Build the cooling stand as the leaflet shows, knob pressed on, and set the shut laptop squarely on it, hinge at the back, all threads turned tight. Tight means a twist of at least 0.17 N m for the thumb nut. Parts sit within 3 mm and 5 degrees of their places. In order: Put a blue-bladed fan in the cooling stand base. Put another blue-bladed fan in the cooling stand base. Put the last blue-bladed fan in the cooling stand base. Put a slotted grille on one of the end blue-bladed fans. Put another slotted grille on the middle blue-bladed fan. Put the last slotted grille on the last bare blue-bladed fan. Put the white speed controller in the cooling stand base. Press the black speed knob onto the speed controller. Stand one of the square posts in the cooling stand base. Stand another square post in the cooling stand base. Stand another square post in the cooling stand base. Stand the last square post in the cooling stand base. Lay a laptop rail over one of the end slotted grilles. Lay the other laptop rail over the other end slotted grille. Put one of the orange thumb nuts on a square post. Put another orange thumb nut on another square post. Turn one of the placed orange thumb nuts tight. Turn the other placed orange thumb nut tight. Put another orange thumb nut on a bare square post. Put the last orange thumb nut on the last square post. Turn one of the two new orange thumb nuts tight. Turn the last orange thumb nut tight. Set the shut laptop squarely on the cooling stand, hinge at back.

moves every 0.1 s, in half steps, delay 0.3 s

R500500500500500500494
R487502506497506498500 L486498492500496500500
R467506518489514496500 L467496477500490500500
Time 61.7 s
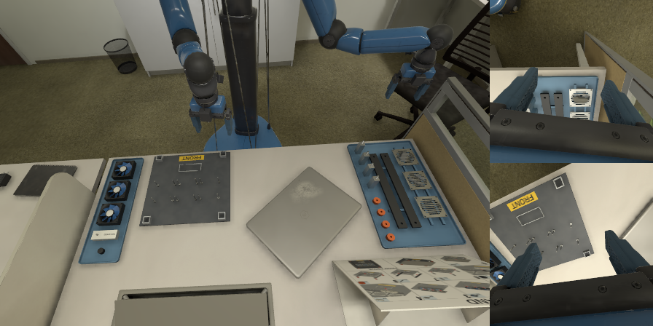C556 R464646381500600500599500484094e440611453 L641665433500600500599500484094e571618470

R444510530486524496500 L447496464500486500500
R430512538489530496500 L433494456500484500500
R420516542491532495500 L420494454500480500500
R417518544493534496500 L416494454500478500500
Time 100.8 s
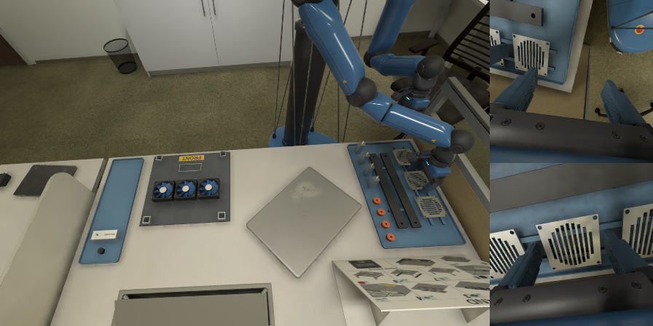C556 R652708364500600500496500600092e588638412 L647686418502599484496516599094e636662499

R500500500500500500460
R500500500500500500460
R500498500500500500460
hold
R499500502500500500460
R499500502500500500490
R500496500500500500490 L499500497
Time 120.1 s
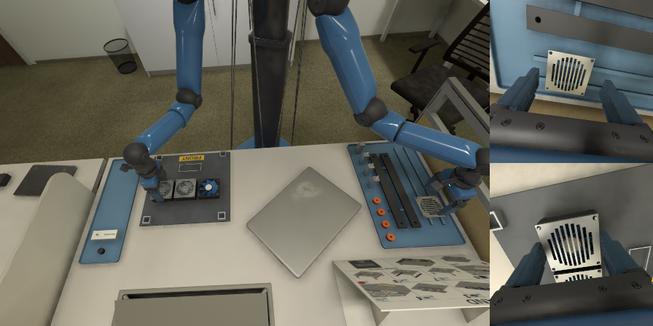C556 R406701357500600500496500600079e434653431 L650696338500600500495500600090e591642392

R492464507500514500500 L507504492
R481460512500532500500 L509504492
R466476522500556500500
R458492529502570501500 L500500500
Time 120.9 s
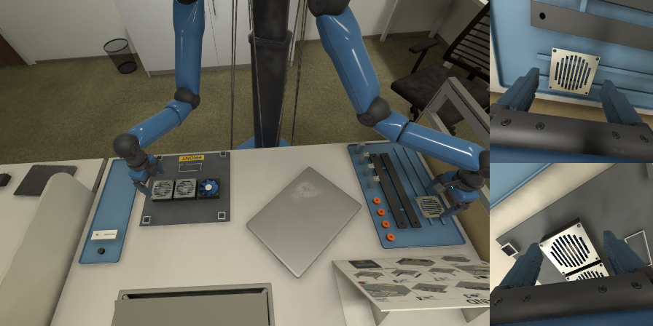C556 R399694361500600501535499594090e432653432 L651697336500600500495500600090e593641391

R456500528501574503500
R455500530502574501500
R455500530500574500500
R456502528499574502500
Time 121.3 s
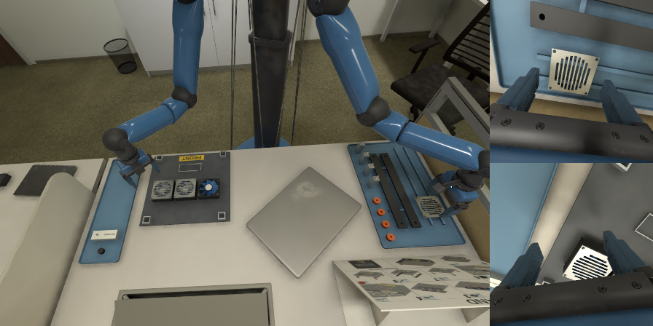C556 R389695368500600500581500559090e429654435 L651697336500600500495500600090e593641391

R456502528499574502500
R457502531500574500500
R455500530500574500500
R456500528500574500500
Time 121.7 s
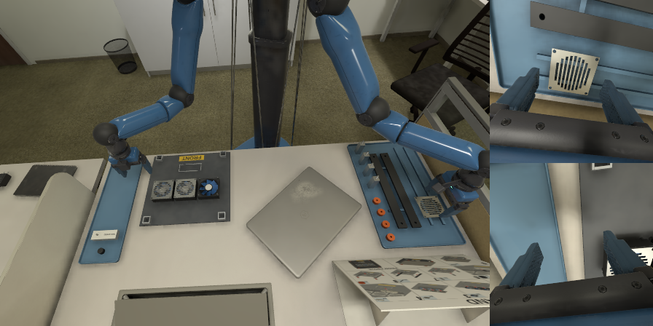C556 R379695374500600500600500505090e425654437 L651697336500600500495500600090e593641391

R456502528500574500500
R456502528502574501500
R456500528502574501500
R455500530499574502500
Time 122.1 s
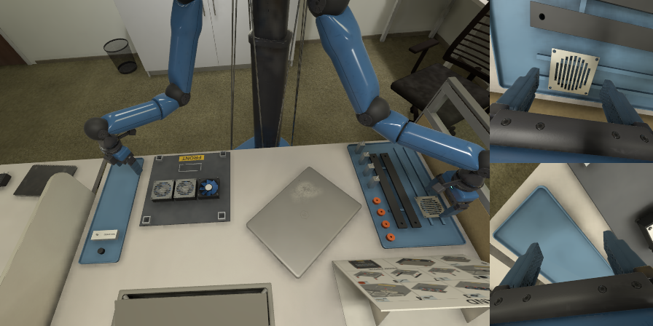C556 R369695380500600500587500450090e422653438 L651697336500600500495500600090e593641391

R455500530499574502500
R458500529500574500500
R456500528500574500500
R455502530500574500500
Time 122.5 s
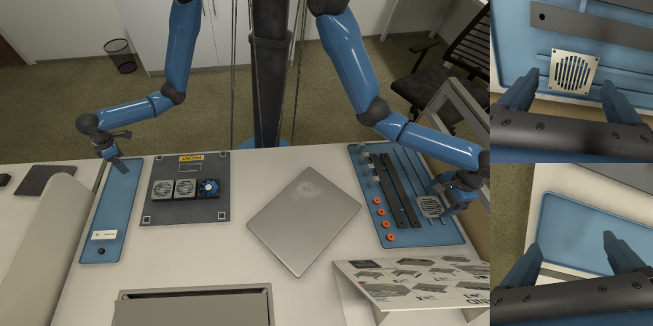C556 R359696387500600501545500411090e417652439 L651697336500600500495500600090e593641391

R455502530499574502500
R456500528501574503500
R456500528500574500500
R456500528500574500500
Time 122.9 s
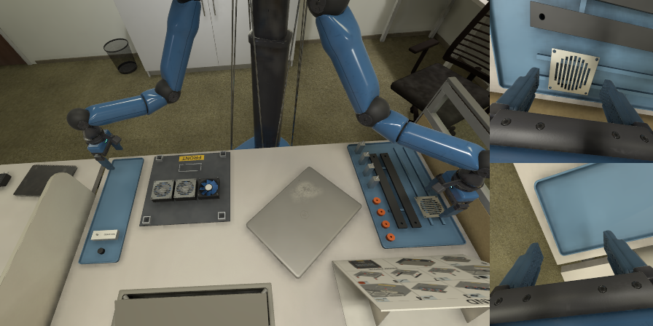C556 R349696393501600500489500401090e412650441 L651697336500600500495500600090e593641391

R455500530500574500500
R466502522500556500500
R485500510500526500500
hold
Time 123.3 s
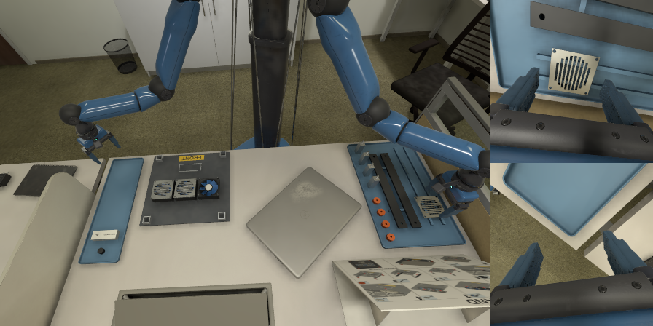C556 R339696399500600500436500423090e406647441 L651697336500600500495500600090e593641391

hold
hold
hold
L508506502500502500500
